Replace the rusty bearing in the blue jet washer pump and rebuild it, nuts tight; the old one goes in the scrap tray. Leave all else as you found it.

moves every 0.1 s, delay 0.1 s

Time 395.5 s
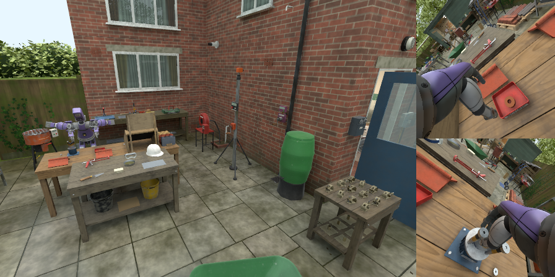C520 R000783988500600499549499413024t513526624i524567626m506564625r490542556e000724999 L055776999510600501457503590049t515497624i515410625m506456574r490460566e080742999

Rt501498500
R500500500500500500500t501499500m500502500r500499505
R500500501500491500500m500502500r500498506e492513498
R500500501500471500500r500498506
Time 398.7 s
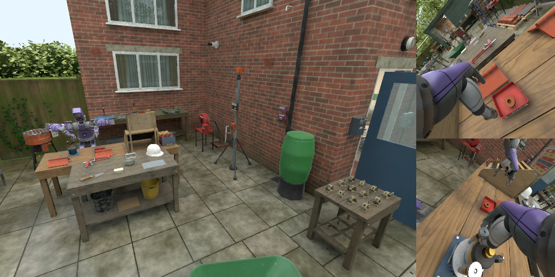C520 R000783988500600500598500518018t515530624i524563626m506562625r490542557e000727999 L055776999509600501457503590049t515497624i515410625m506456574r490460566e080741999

R500500500500539499500i499490497r500501499
R500500501500537499500e497484509
R500500501500537500500e501497501
R500500501500539500500t502511497i498494498m500496498e506505495
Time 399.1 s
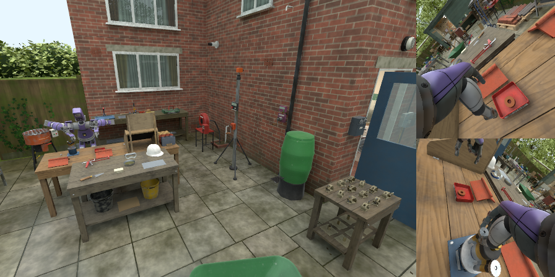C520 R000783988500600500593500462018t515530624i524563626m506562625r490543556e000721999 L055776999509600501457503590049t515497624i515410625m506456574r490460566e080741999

R500500501500544500500t501503499i499498499m500499499e515509489
R501500500500545500500t501499500i500501500m500501500e523513484
R501500500500513500500t501498500i500501500m500501500e505526487
R500500500500473500500t501499500i500502500m500502500
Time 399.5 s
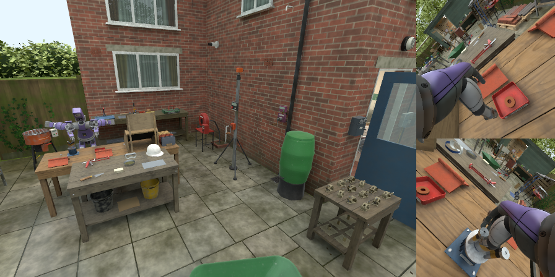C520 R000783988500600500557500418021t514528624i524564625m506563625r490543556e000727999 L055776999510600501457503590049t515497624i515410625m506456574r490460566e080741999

R498500499500454500500t501498500i500503500m500502500
R499500500500453500500t500497500i500504500m500503500
R501500500500455500500t500498500
R501500499500456499500i500503500m500502500r500499501e504510496
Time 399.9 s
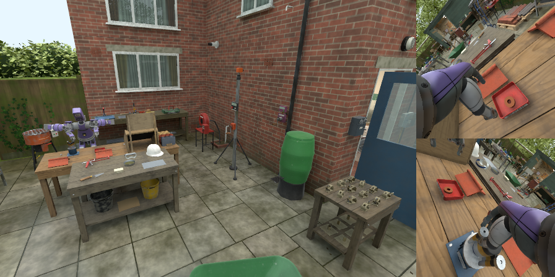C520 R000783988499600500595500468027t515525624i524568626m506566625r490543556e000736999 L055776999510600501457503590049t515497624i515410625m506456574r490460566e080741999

R500500499500455499500i500501500r500499505
R500500500500451500500m500501500r500499505
R500500500500446500500r500499505e532512485
R501500500500444500500r500499505
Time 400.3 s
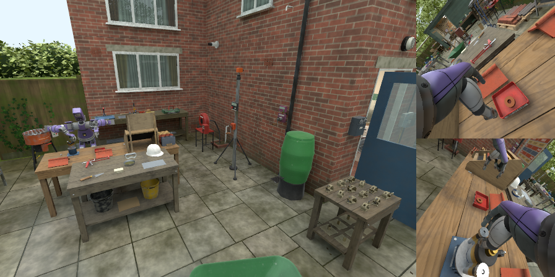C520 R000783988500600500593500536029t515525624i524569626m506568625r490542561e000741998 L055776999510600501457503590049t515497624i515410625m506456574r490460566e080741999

R501500500500443500500r500499505
R500501501500444500500m501501501e551502489
R500501500499444500500
R500501499499442501500t499498501
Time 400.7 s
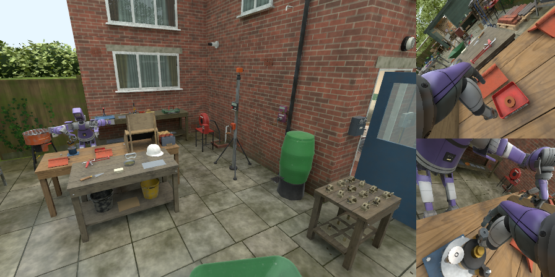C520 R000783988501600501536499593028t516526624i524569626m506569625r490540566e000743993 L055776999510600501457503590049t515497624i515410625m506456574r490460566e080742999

R500501500499443501500t499500501i500498500m500498500e550491501
R500500500499443501500t499504500i500494500m500494499e545472508
R500499500498444501500t500506500e538458514
R499499500499462501500t500506500i500494500m500494500e525467512
